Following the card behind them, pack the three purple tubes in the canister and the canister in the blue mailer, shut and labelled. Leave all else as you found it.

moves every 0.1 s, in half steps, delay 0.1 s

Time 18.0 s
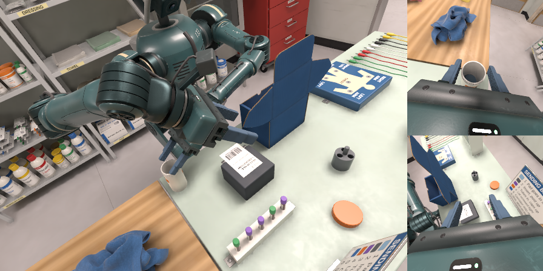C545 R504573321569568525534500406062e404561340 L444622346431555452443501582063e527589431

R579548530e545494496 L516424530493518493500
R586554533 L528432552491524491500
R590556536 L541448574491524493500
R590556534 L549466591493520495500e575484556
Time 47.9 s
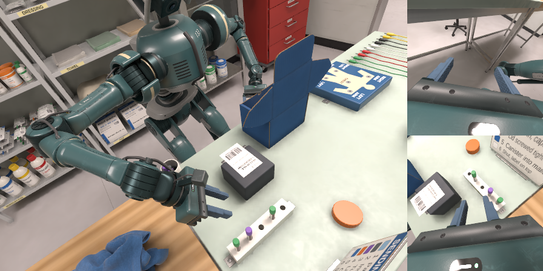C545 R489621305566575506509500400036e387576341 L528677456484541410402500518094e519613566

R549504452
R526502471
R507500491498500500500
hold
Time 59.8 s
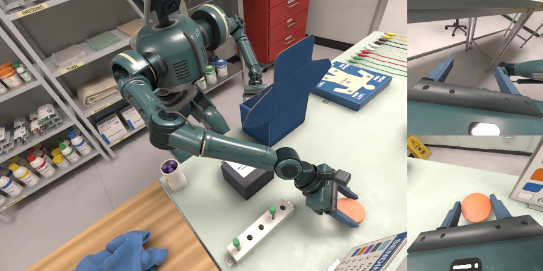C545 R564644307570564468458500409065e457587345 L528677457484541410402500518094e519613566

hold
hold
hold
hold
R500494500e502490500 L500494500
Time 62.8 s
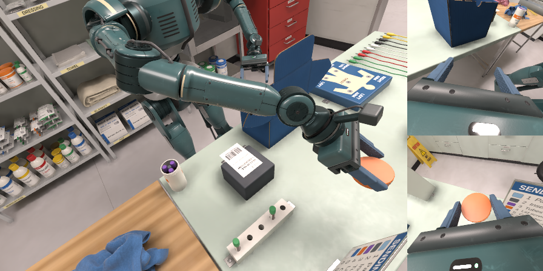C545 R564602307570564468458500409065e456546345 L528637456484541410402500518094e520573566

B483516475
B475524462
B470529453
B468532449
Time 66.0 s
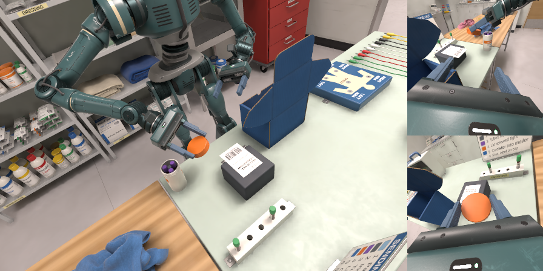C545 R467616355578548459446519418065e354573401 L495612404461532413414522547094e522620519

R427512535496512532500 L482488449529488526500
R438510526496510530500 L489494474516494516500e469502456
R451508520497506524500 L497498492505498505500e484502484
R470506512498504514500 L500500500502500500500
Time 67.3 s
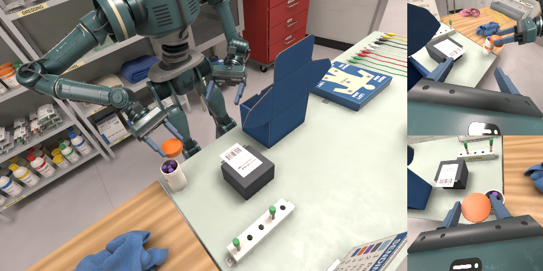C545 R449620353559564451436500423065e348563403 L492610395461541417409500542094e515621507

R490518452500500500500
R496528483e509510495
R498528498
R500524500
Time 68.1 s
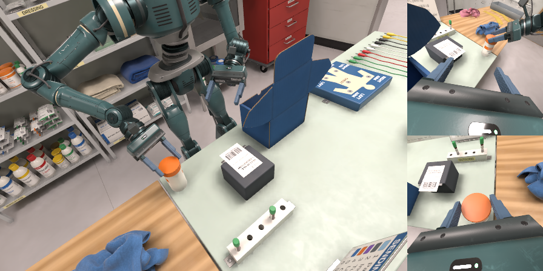C545 R447626345559564450436500423065e350567402 L492610395461541417409500542094e515621507

R500506502
hold
hold
R500506502502500502515
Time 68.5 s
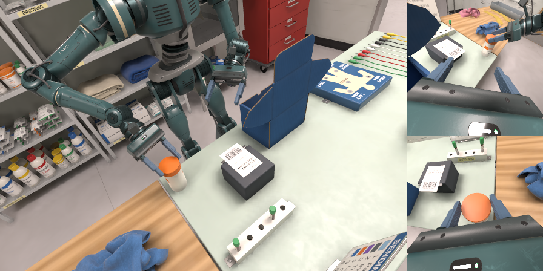C545 R447626345559563450436500423065e350567402 L492610395461541417409500542094e515621507

hold
hold
hold
R500500500
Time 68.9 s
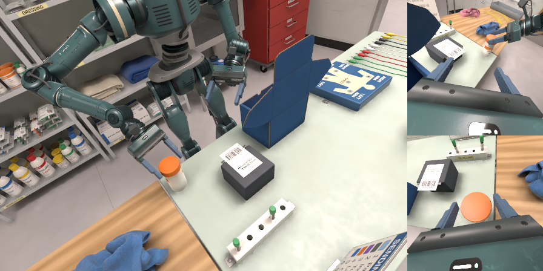C545 R447627345558564451436500423080e350567402 L492610395461541417409500542094e515621507

hold
hold
hold
R500472500500498502510
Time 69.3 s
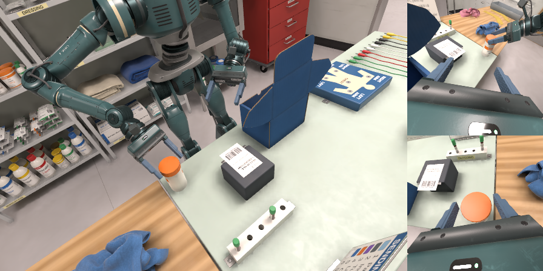C545 R447627345558564451436500423080e350567402 L492610395461541417409500542094e515621507

R502446500499494506500
R504442502500488518500
R509452505500480530500
R521466509503470537500
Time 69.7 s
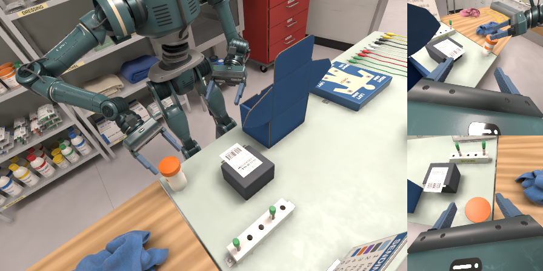C545 R447619345557568453439496421090e350562401 L492610395461541417409500542094e515621507

R534478515507464539500
R546488516509460539500
R556496517509458539500
R560504516510458536500
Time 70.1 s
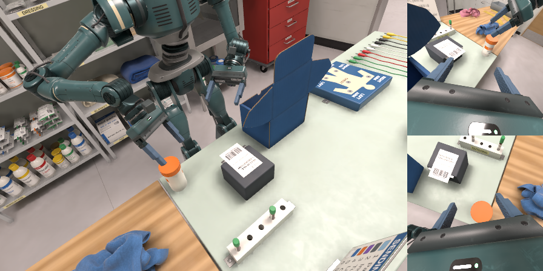C545 R454613348545584469463486408090e360567394 L492610395462541417409500542094e515621507

R561506514510458534500
R558504516512456534500
R556500515510456534500
R551500515508458535500
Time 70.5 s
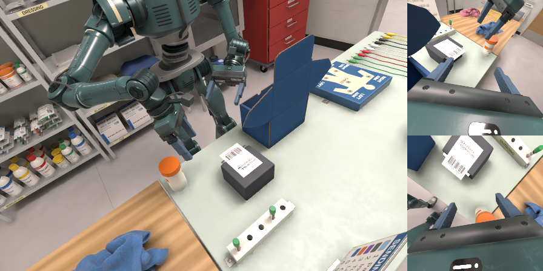C545 R469614352526596491503490401090e388572383 L492610395462541417409500542094e515621507

R547498514506460535500
R537496511504468531500
R527494508503476525500
R514496504502488512500
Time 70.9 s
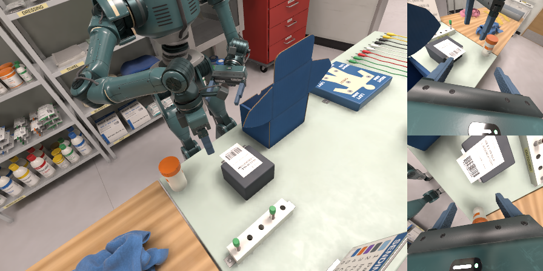C545 R478613355503600499531498405090e407569379 L492610395462541417409500542094e515621507

R504498501499496504500
hold
hold
hold
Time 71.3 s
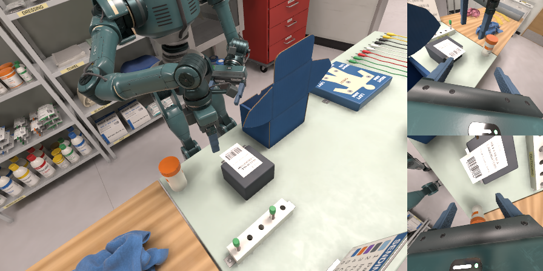C545 R479613355500600500535500406090e409568379 L492610395461541417409500542094e515621507

hold
R500502498
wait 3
B501498496
B501491483
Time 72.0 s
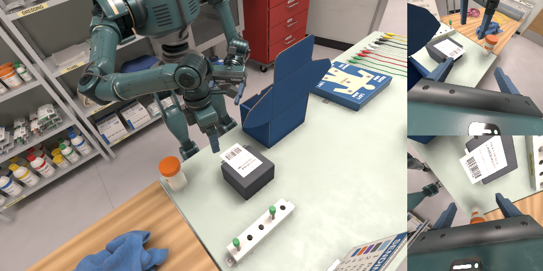C545 R479613355500600500534500406090e408568379 L492610395461541417409500542094e515621507

B501483466
B502476452
B502471443
B502470441
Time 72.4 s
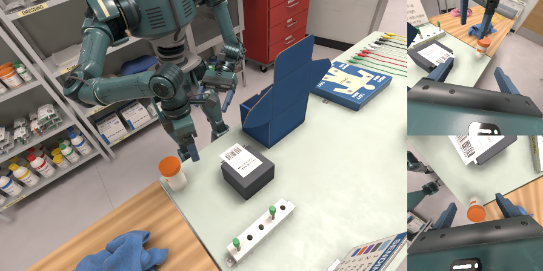C545 R457613347500600499524500403090e386568379 L474610385453541422415500552094e508621492

B502473447
B501480459
B501488475
R504500502500500500500
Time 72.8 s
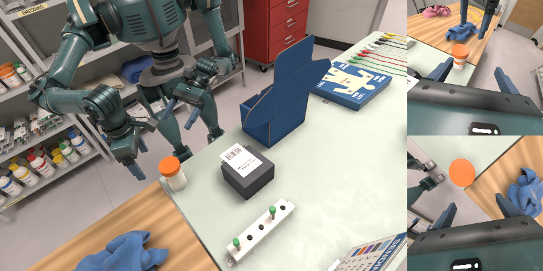C545 R426613340500600500510500400090e364568382 L449610375442541430423500564094e500621478

hold
hold
hold
hold
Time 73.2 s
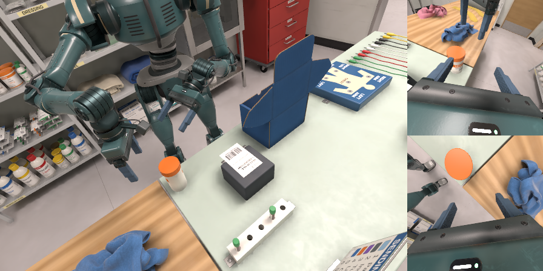C545 R426613340500600500509500400090e364568382 L449610375441541430423500564094e500621478

hold
hold
L504522486e478504501
L506546472e472504500
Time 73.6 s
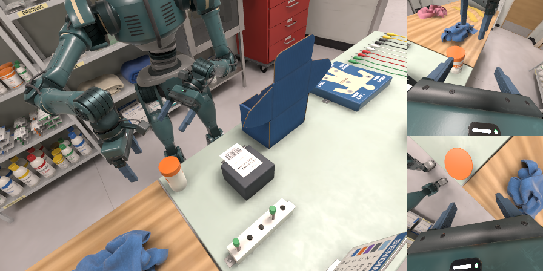C545 R426613340500600500509500400090e364568382 L449611374441541430423500564094e498621478

L509564461
L512572455
L514576453
L512574455
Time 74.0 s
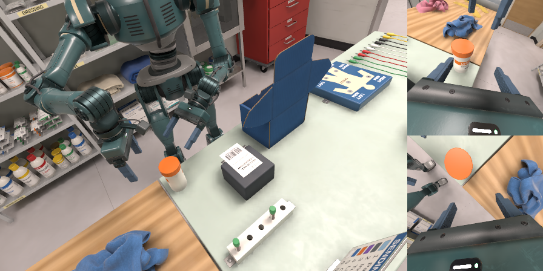C545 R426613340500600500509500400090e364568382 L451624366441541430423500564094e497621477

L511562461
L508550471
L504526484
hold
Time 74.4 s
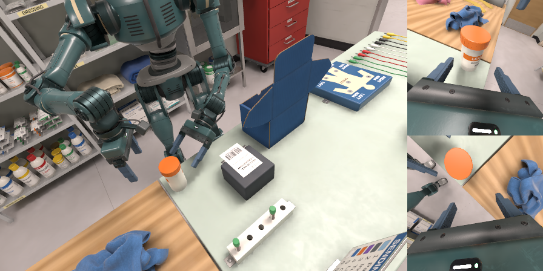C545 R426613340500600500509500400090e364568382 L453637358441541430423500564094e497619471

L502500500
hold
L500504498500500500496
L494522481
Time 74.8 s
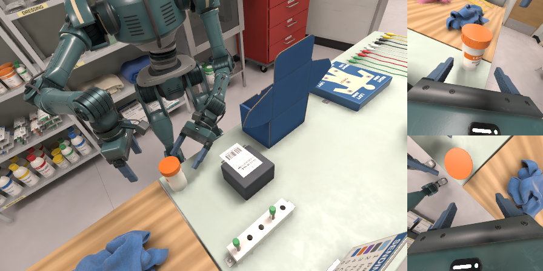C545 R426613340500600500509500400090e364568382 L453637358441541430423500564094e497619471

L489540462
L474538450
L464524449
L465510459
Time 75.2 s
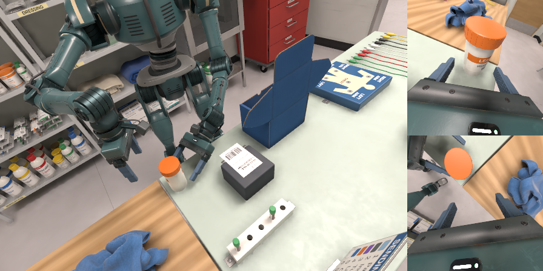C545 R426613340500600500509500400090e364568382 L448644348441540430423500564090e492616461

L476504471500500498500
L488502484
hold
hold
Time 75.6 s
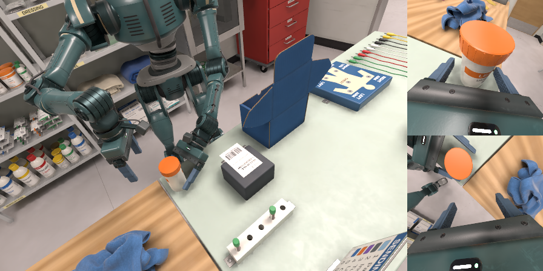C545 R426613340500600500509500400090e364568382 L445645344441541430424500564090e489614456

L502498500500500500460
hold
L500500500
hold
hold
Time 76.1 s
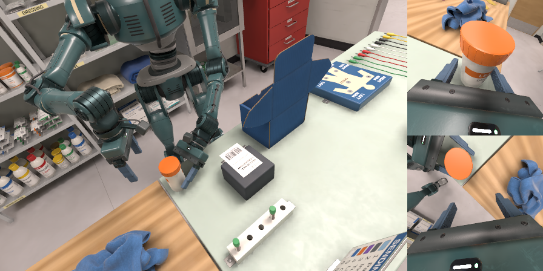C545 R426613340500600500509500400090e364568382 L445645344441541430424500564070e489614456

hold
hold
hold
L500500500500500500492
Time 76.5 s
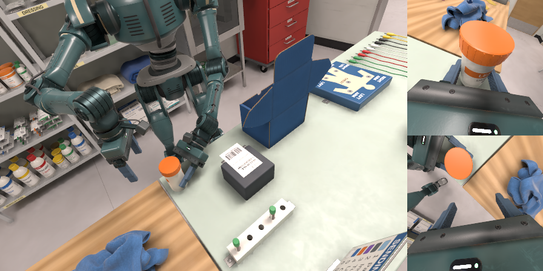C545 R426613340500600500509500400090e364568382 L445645344441541430424500564057e489614456

hold
hold
hold
hold
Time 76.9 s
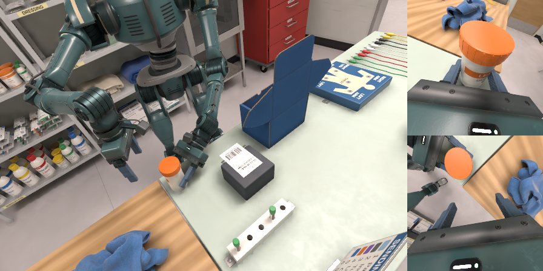C545 R426613340500600500509500400090e364568382 L445645344441541430424500564056e489614456

R525500507
R552498517
R574498524
R580498524
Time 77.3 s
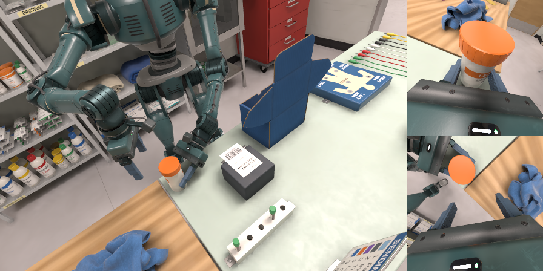C545 R431613342500600500509500400090e368568381 L445645344441541430424500564056e489614456

R572498523500502500500
R556498519
R529500510
R510500503
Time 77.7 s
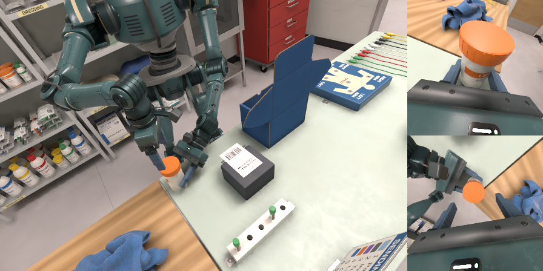C545 R447612347500600500508500400090e381568380 L445645344441541430424500564056e489614456

hold
hold
hold
hold
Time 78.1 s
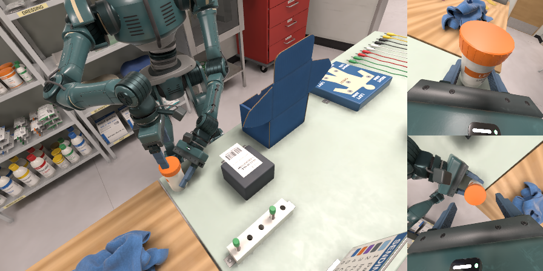C545 R447612347500600500508500400090e381568380 L445645344441541430424500564056e489614456

R500500500
hold
hold
R496526501500500500496
R490552503
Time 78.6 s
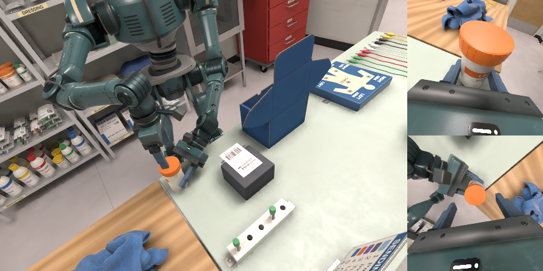C545 R447614347500600500508500400090e381569381 L445645344441541430424500564056e489614456

R488564502
R492560499
R496546499
R500532500
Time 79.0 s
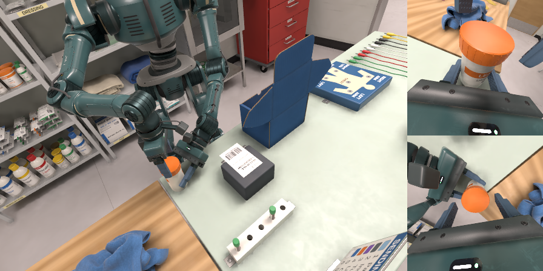C545 R445626347500600500508500400086e379573382 L445645344441541430424500564056e489614456

R500516500
hold
hold
R500500500500500500470
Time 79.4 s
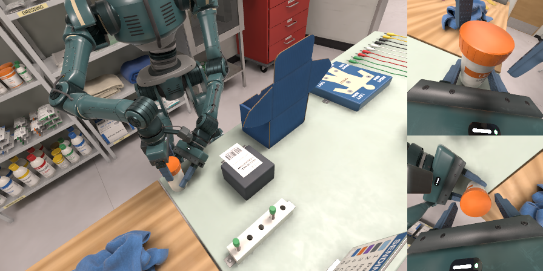C545 R445629347500600500508500400086e379575383 L445645344441541430424500564056e489614456

hold
hold
hold
hold
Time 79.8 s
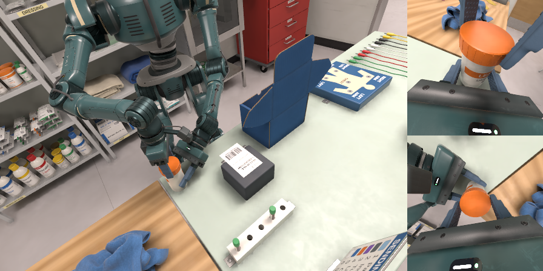C545 R445629347500600500508500400065e379575383 L445645344441541430424500564056e489614457

hold
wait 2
R500500500502526500500
R500500500502558500500
R500500500500584500500
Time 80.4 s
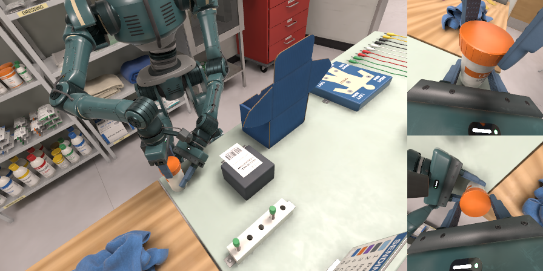C545 R445629347500600500488500401065e379576383 L445645344441541430424500565056e489614456

R500500502500600500500e505520509
R502500502502608498500
R502500502502612498500
R502500502502612498500
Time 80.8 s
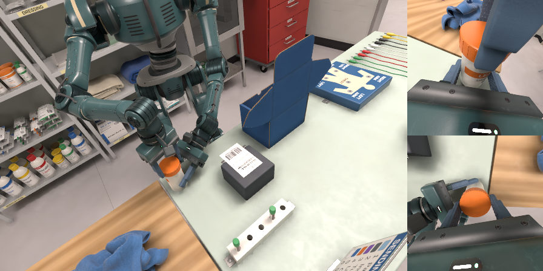C545 R445629347500600500429499430065e380579384 L445645345441541430424500565056e489614457

R502500502502612498500
R502500502502610498500
R504498502502610498500e511522511
R504498502500610498500
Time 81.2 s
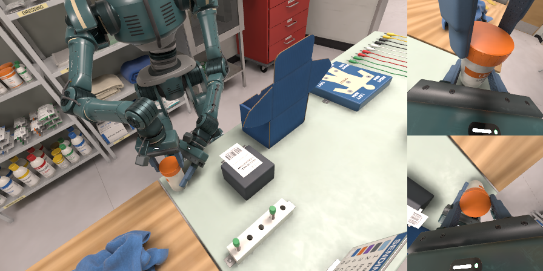C545 R445629347499600500400499505065e381582386 L445645345441541430424500564056e489614457

R504498502500610498500
R504498502500610498500
R504500501500610498500e507510507
R504500501500610498500
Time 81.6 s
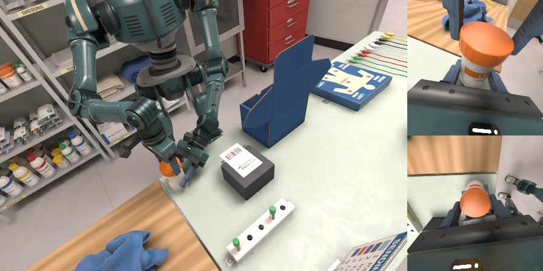C545 R445629347499600500444499583065e384586389 L446645345441540430423500564056e490614457

R504498501500608498500
R504498501500598498500
R504498501500580498500
R504498501498546498500
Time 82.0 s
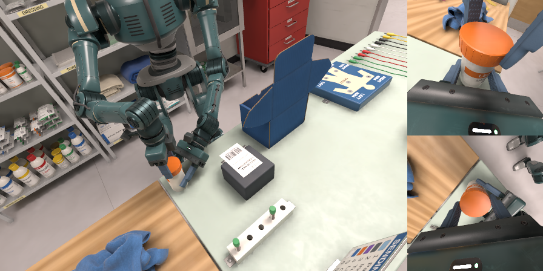C545 R445629347499600501505499600065e386589390 L446645344441541430423500564056e490614457

R504498501498516498500
hold
R504498499
R504498499500500498512
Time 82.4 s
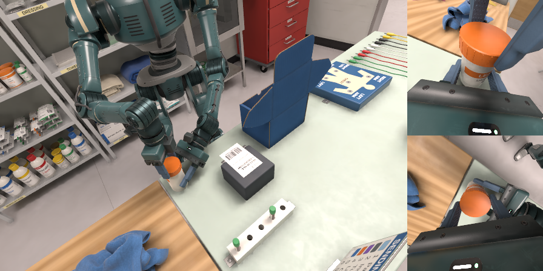C545 R445629347499600500519500598065e386590391 L446645344441541430423500564056e490614457

hold
hold
hold
R500500500498494500500
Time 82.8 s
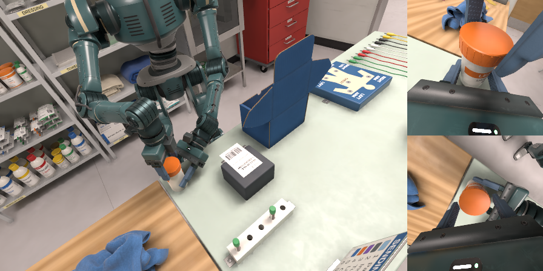C545 R445629347500600500519500598077e387590391 L445645344441541430423500564056e489614456

R500500500498472500500
R500500500500446500500
R500500500500420500500
R498500500500404500500
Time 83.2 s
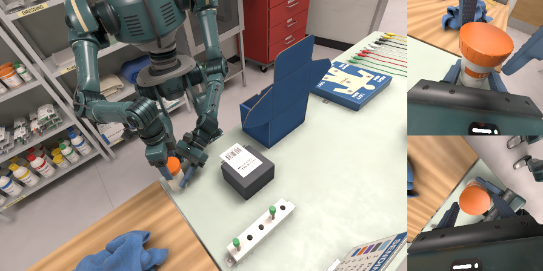C545 R445629347500600500491500600077e385589390 L445645344441541430424500564056e489614456

R500500500500396500500
R500500500500394500500
R500500500498392500500
R500500500500394500500
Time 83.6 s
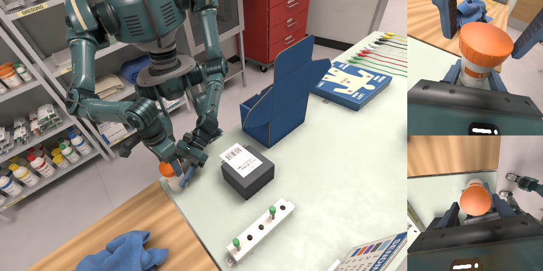C545 R445629347500600500418500558077e382583387 L445645344441541430424500564056e489614456

R500500500500394500500
R500500500500396500500
R500500500498394500500
R500500500498394500500
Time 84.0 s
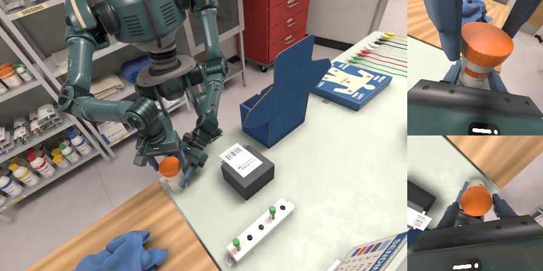C545 R445629347500600500400500493077e381580385 L445645344441541430424500564056e489614456

R500500500500392500500e497490496
R500500500500394500500
R500500500500394500500
R500500500500394500500
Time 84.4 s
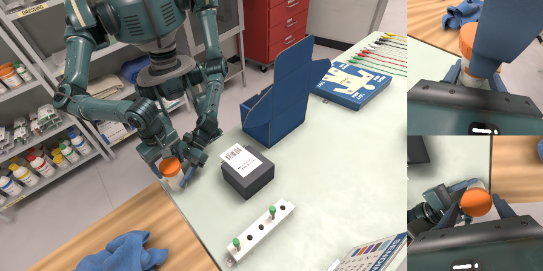C545 R445629347500600500443500418077e379577383 L445645344441541430424500564056e489614456

R500500500500394500500
R500498500500392500500
R500500500500394500500
R500500500500394500500
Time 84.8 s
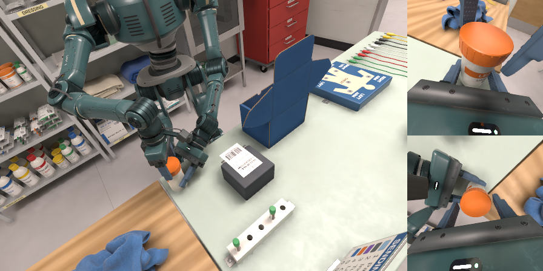C545 R445629347500600500508500400077e379574382 L445645344441541430424500564056e489614456

R500500500498392500500
R500500500500394500500
R500500500500394500500
R500500500500394500500
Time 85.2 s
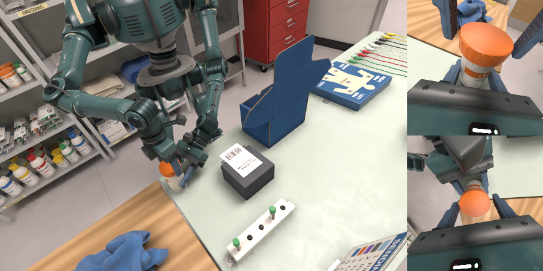C545 R445629347500600500582500443077e378570381 L445645344441541430424500564056e489614456

R500500500500394500500
R500500500500394500500
R500500500500394500500e498496500
R500500500500396500500
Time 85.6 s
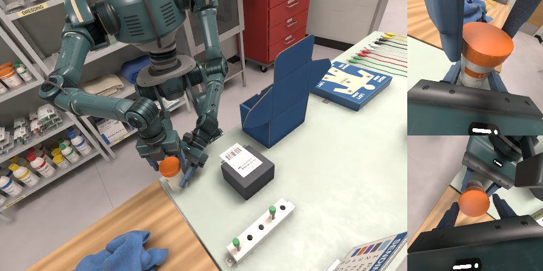C545 R445629347500600500600500508077e378568380 L445645344441541430424500564056e489614456

R500500500500406500500
R500500500500424500500
R500500502500454500500
R500500500
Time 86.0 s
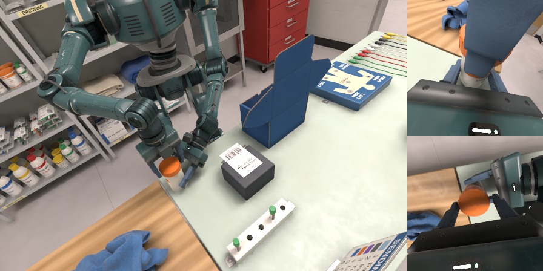C545 R445629347500600500575500566077e378567380 L445645344441541430424500564056e489614456

hold
R500500500500502500460
R500500500500500500460
R500500500500500500460
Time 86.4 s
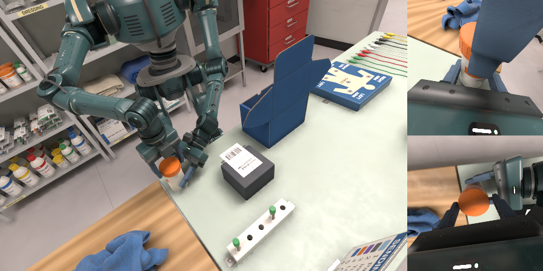C545 R445629347500600500574500568072e378567380 L445645344441541430424500564056e489614456

R502500502500500500460
R502500502500500500490
R502500502500500500490
R502500502500500500490
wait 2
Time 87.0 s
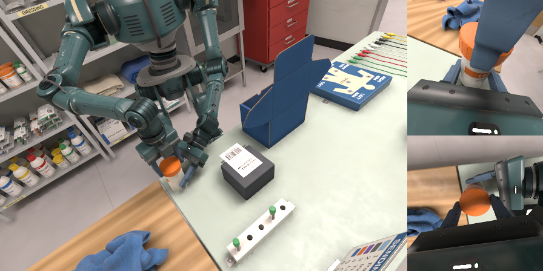C545 R445629347500600500574501568065e378567380 L445645345441540430423500564056e489614457

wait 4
R502500500502526498500
R502500500502556498500
R502500502500580500500
R502500502500596500500
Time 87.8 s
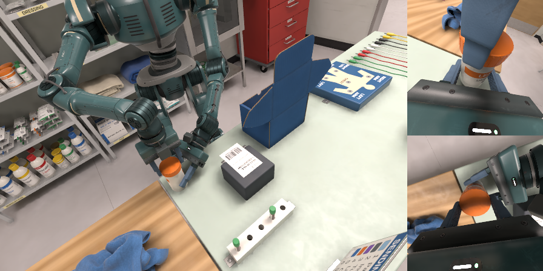C545 R445629347500600500589500546065e378567380 L445645344441541430423500564056e489614457

R502500502500604498500
R502500502500606498500
R502500502502606498500
R502500502502608498500
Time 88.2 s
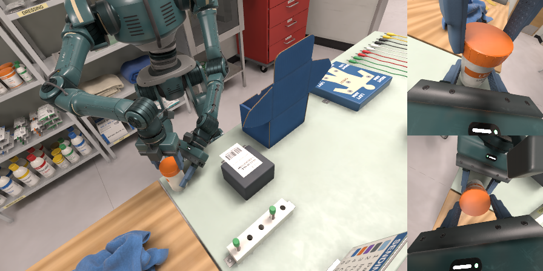C545 R445629347500600499596500472065e378569381 L445645345441541430424500564056e489614457

R504500502502606498500e503518506
R504500502500606500500
R504500501500606500500
R502500500500606498500
